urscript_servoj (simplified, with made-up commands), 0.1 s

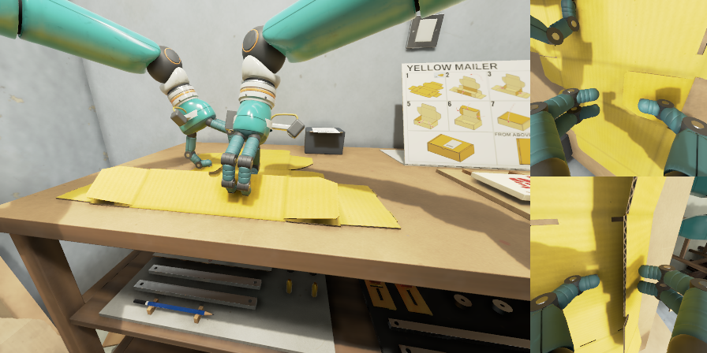R joints 118 17 -91 54 120 -83 -123, 486 106 15, -33 10 -94, -94 -3 33, 48, tips 0 -33 131, 12 32 130, -12 31 130. L joints 103 61 -84 64 125 -67 -73, 633 200 26, 1 -47 -88, -1 88 -47, 48, tips 0 33 129, 12 -32 131, -12 -31 130. Torso joints 391. Base. Head 10 20. Camera 186 16 157, 93 16 -34, 17 -99 0
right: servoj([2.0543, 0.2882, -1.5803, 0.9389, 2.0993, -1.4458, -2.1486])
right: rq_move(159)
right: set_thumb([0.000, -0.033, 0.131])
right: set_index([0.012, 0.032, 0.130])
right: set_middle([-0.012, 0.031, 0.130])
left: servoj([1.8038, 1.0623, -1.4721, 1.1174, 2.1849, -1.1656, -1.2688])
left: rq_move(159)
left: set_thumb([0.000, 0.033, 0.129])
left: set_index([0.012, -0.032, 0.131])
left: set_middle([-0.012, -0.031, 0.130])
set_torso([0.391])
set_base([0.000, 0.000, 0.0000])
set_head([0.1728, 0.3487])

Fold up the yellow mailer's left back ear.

right: servoj([2.0314, 0.2641, -1.5859, 0.8926, 2.0991, -1.4543, -2.1795])
right: rq_move(189)
right: set_thumb([0.000, -0.030, 0.132])
right: set_index([0.012, 0.011, 0.123])
left: servoj([1.8891, 1.0638, -1.5367, 1.1331, 2.0754, -1.2331, -1.1807])
left: rq_move(160)
left: set_index([0.012, -0.033, 0.131])
left: set_middle([-0.012, -0.032, 0.131])
set_base([0.000, 0.000, 0.0001])
